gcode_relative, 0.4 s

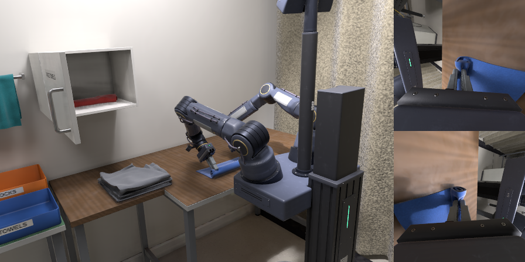R 432 -114 42, -73 -3 -68, -68 -3 73, 6. L 422 108 43, -72 -3 -69, 69 3 -72, 9. Base. Camera -726 942 665, 81 -52 -28, -55 -83 -6

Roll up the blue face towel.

T1 G91 G1 X16.2 Y0.4 Z-4.4 A-0.5 B7.3 C-0.1 S4.6
T2 G91 G1 X15.6 Y0.9 Z-5.2 A-0.3 B7.9 C0.2 S7.2
